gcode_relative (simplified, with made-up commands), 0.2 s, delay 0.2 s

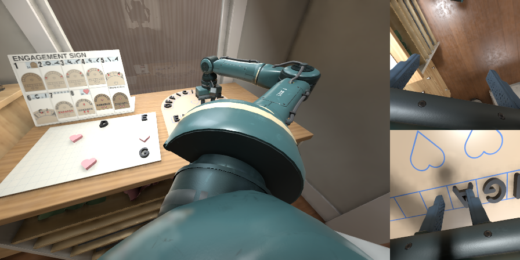R 173 -637 848, -1 0 -100, 79 61 -1, 36. L 378 175 1135, 0 0 -100, 0 100 0, 110. Base. Head -72 40. Camera 56 -81 1193, 24 -73 -65, -95 -31 0

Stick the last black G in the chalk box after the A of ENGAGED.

T1 G91 G1 X-0.1 Y0.2 Z1.3
